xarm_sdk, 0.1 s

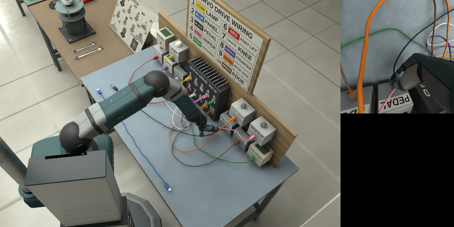R 283 -606 853, -7 -90 -44, 44 37 -82, 4, tips 15 34 124, 16 61 125, 6 45 63. Base. Camera -542 -261 2158, 59 -7 -80, -12 -99 0
arm.set_servo_cartesian([282.7, -605.8, 852.8, -118.3, 21.8, 164.4])
arm.set_gripper_position(35)
arm.move_thumb(15.3, 33.7, 124.1)
arm.move_index(15.6, 60.5, 125.1)
arm.move_middle(6.5, 44.7, 63.3)
base.move(0.0, 0.0, 0.0)

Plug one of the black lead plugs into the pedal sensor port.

arm.set_servo_cartesian([283.5, -608.0, 853.6, -118.3, 21.8, 164.4])
arm.set_gripper_position(0)
arm.move_thumb(15.9, 40.8, 122.1)
arm.move_index(16.7, 53.4, 123.0)
arm.move_middle(6.5, 44.8, 63.6)
